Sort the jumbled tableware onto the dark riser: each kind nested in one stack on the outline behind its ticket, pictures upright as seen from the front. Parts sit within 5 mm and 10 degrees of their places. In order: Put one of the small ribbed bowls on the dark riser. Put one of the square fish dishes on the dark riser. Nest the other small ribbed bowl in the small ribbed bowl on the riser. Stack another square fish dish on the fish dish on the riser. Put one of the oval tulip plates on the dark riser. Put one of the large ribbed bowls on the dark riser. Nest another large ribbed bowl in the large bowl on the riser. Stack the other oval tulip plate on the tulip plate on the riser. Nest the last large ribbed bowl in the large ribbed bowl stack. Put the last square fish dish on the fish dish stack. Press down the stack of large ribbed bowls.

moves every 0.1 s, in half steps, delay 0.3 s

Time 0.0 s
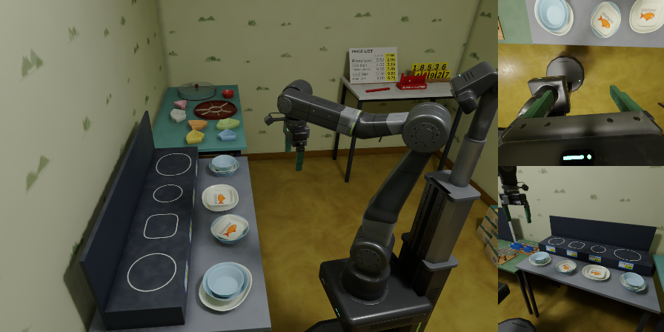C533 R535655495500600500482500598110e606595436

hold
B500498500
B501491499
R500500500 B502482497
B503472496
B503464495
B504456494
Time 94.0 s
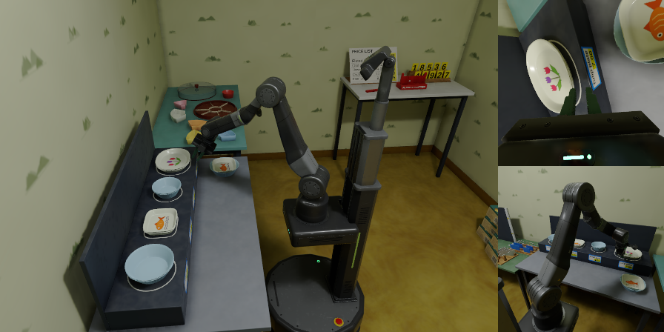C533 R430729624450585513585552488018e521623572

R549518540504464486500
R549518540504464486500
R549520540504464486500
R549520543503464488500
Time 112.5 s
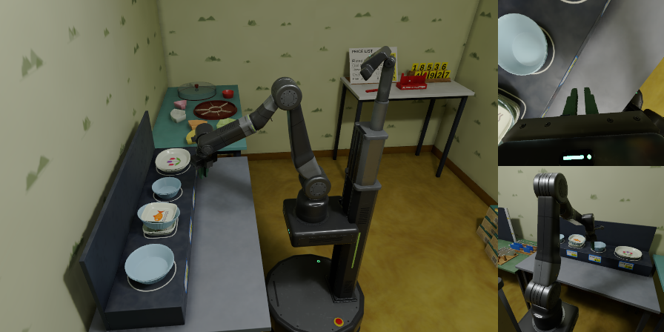C533 R446719565486598514578502562012e533616550

R479498415482526519500
R479498415483528521500
R479498415483528521500
R479496415483528521500
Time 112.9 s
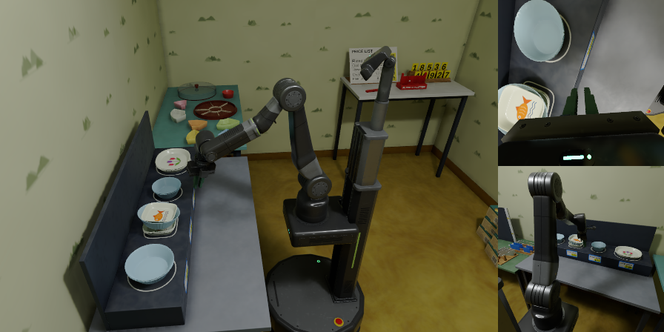C533 R442719548476597507587519546012e535615546

R480496417483526521500
R482498422484524518500
R485498433485522517500
R486498447488518514500
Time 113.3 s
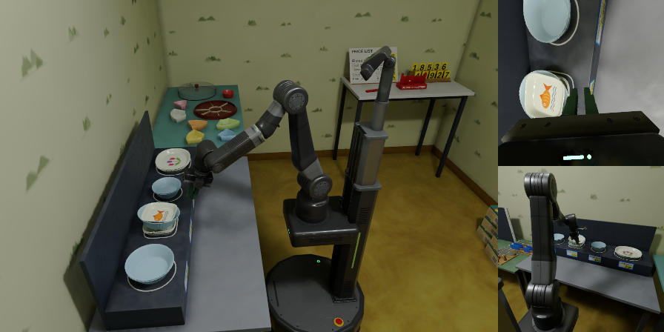C533 R436719527460592502590538521012e536616541

R490496462490514510500
R495498478
hold
R500498500
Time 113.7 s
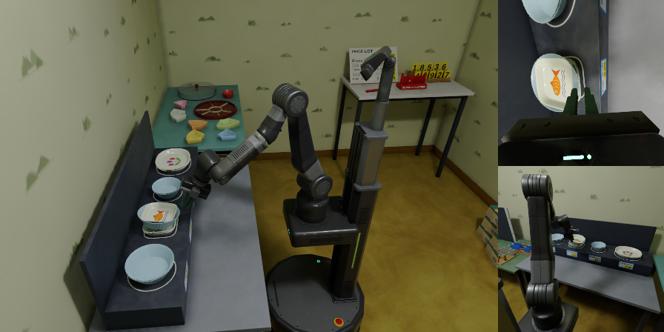C533 R433719513451587500587549503012e535617536

hold
hold
R503500500
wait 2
R501498502
hold
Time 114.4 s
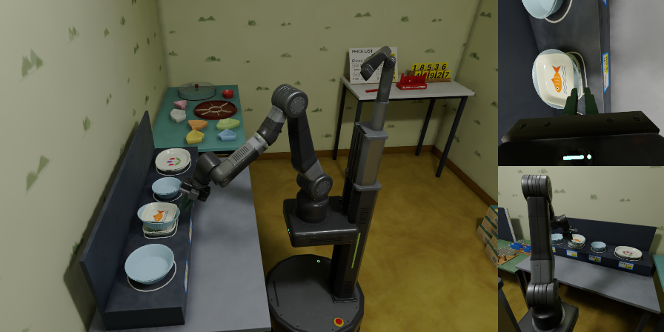C533 R432719511450586499586550501012e535617535

hold
R501498504
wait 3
R501504502495500504500
R500508503489500509500
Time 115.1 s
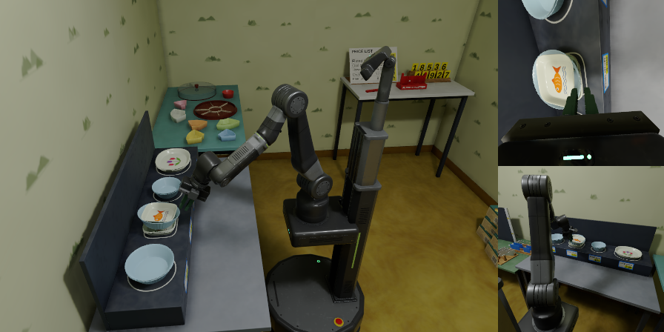C533 R432718512450586499586550501012e535617535

R497512505484500512500
R497514505482502512500
R498512504483500511500
R498510504487500510500
R494512502
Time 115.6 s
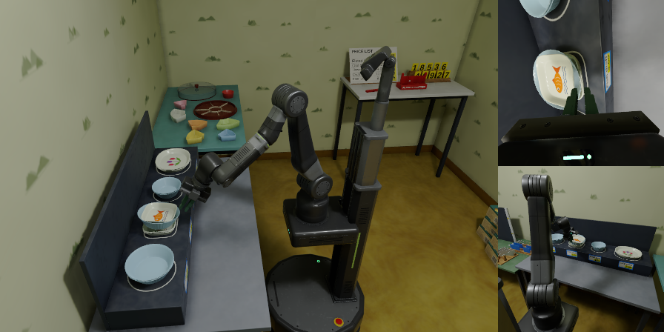C533 R432720512445583494584555497012e535617536

R492514499
R489512499
R490510500
R492510499
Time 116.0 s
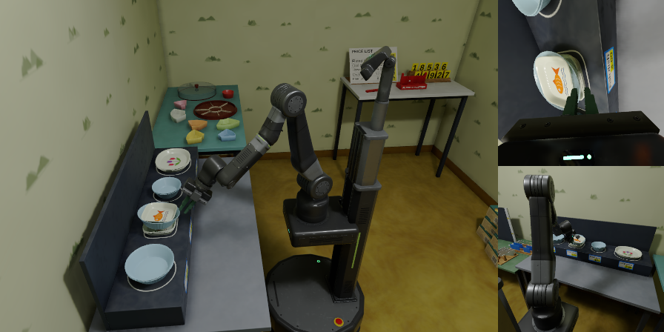C533 R431723513440579486580559492012e533617537

R490512497
R492512499
R493510501
hold
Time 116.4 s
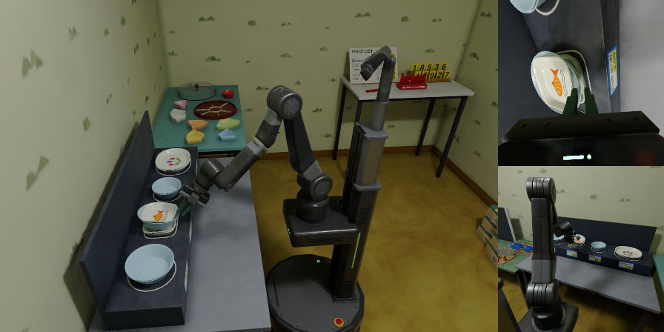C533 R428726512440579486580559492012e530619535

R500500500
R503498500498500501500
hold
R501500502
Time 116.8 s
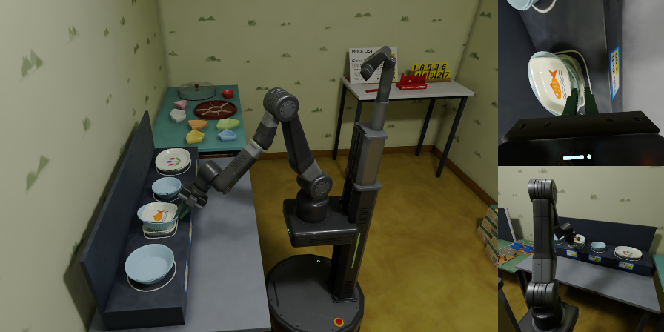C533 R426728512440579486580559492012e527620534

R500498500500500500488
hold
R498496501
hold
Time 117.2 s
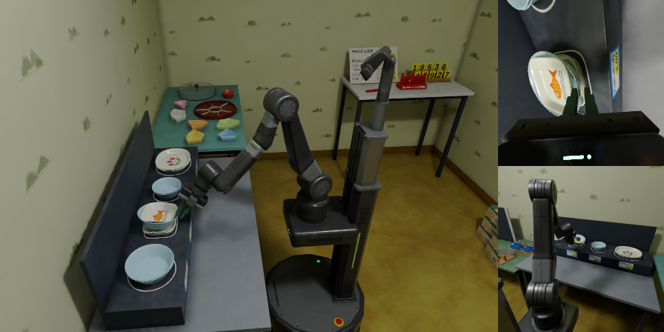C533 R426728512440579486580560491012e527620535

hold
hold
R501494502
R501474502
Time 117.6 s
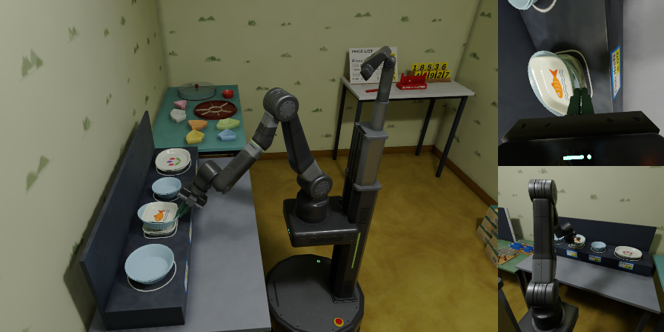C533 R426728512440579486580559491002e527620534

R500452497
R504438479502498499500
R506436457503498498500
R507454425506498495500
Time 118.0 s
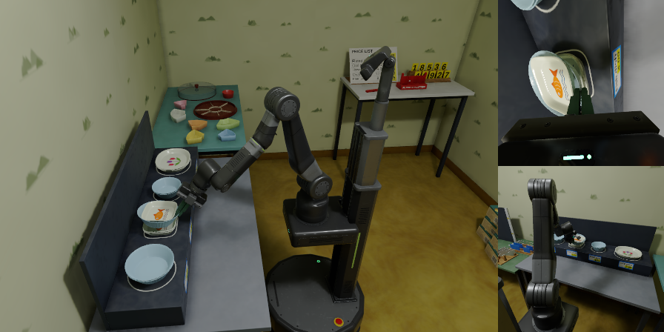C533 R426725511440579486580559491002e528619535

R510474403508496494500
R510488393509496493500
R511490392509496493500
R511492392508496494500
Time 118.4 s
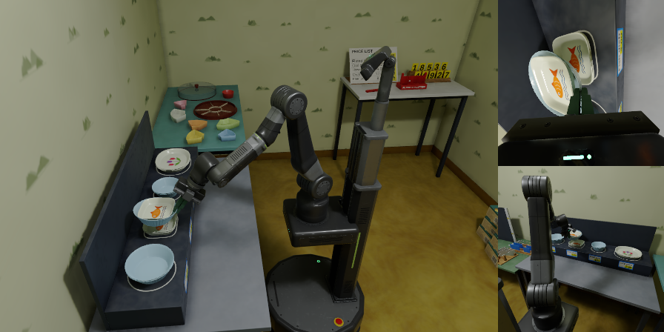C533 R427715502443581488582557494002e534617534

R510492393508496494500
R507492400508496494500
R508492410508496494500
R507494425506496495500
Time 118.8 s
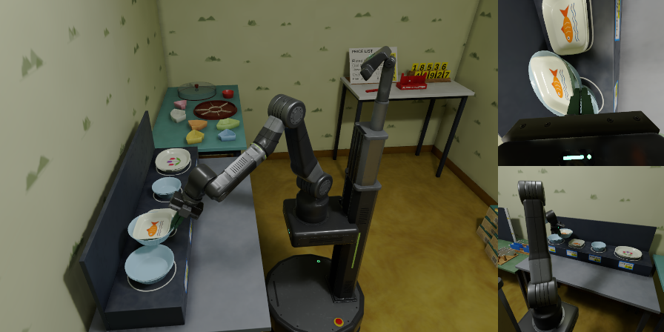C533 R429713479448585492585552500002e531621523

R507494441503498498500
R504494466502498499500
hold
R501496502
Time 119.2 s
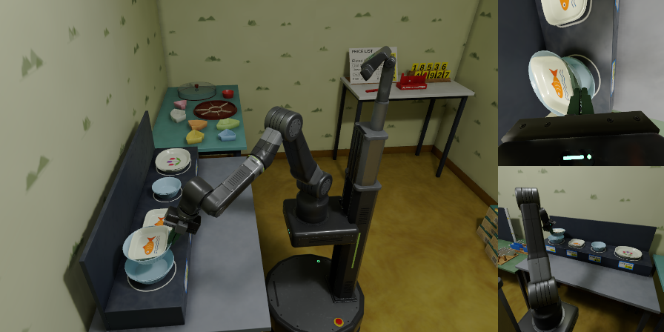C533 R431712457453588497588547506002e528627511

R501496502498500501500
hold
hold
hold
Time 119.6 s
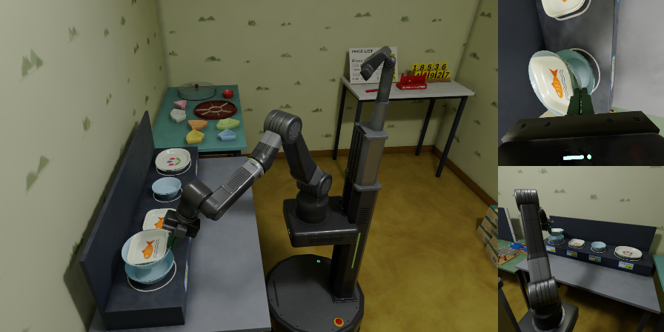C533 R431712454454589497589546506002e527629508

R500518500
R499540498500500503500
R499550498
R501548502498500501500
R501536502
R502526503
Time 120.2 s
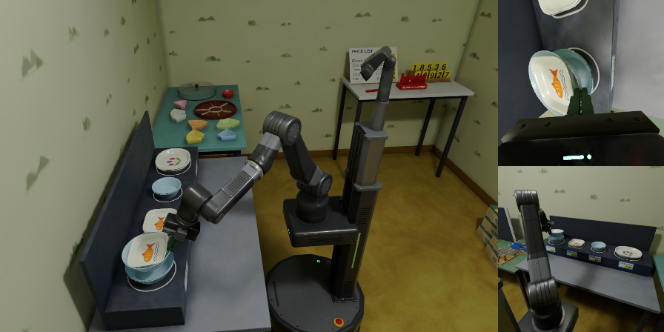C533 R430716453454589497588546506002e526630507

R501516502
R501510502
hold
hold
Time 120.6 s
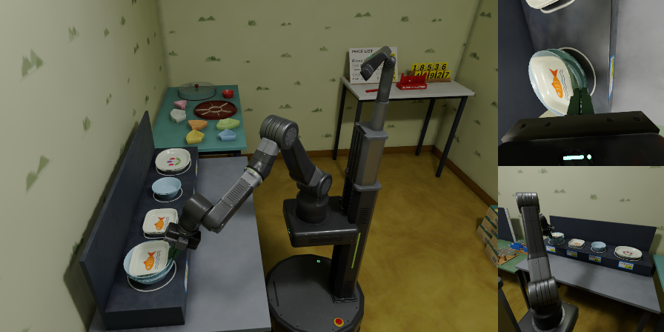C533 R430725453454588496588547506002e524632505

hold
R504500502500500500510
hold
R504500502
hold
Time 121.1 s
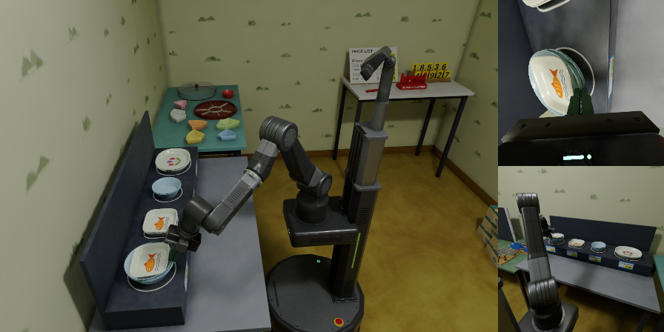C533 R430727453454588496588547506002e523633504

hold
R504494502
R512480503
R518466504
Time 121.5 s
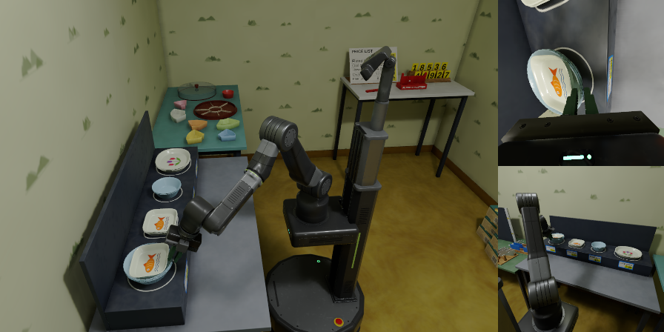C533 R431727453454589496588546506012e523633504

R512464503503500498500
R500472503507500492500
R486480501508498491500
R477486500507498492500
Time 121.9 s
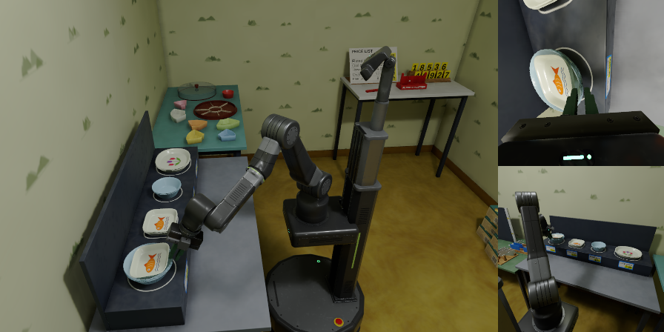C533 R433724453454588496588547506012e525631506

R483492501
R492494503
hold
hold
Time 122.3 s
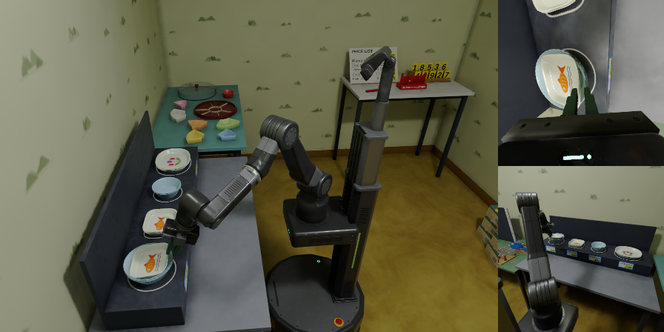C533 R430719453459591501591541509012e523633505

R500498500
hold
hold
R502498503
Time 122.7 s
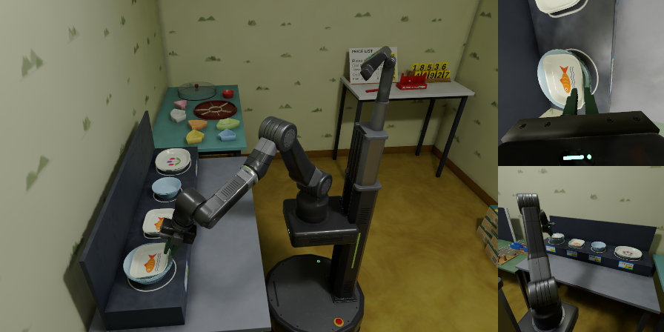C533 R429719453459591501591541509012e522633504

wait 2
R495502504499502493500
R491506505497502487500
R492510503497502490500
R500510503
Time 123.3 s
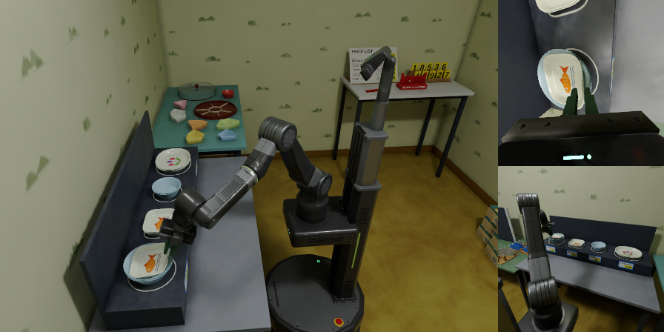C533 R429719453459591501591541509012e522634504

R501510502
R500512503
R497512502
R497514502
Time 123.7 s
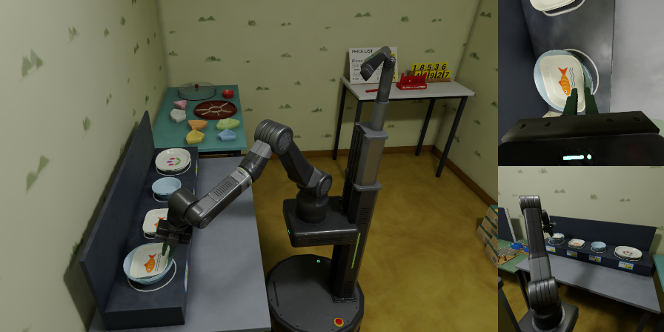C533 R427721453465594500593535507012e519636503

R497512502
R497510502
hold
R501500502
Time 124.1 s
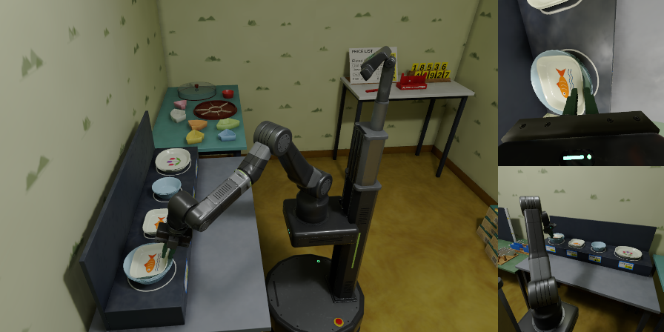C533 R426724454465594500593535508012e518637503

hold
hold
R504498502500500500488
R507498502
hold
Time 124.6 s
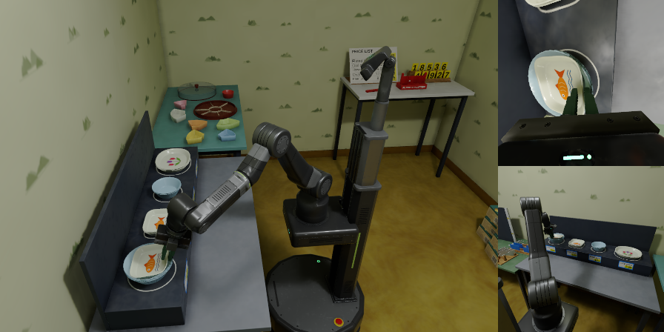C533 R426726454465594500593535508012e517638502

hold
hold
R501496502
R502478503
R502454503
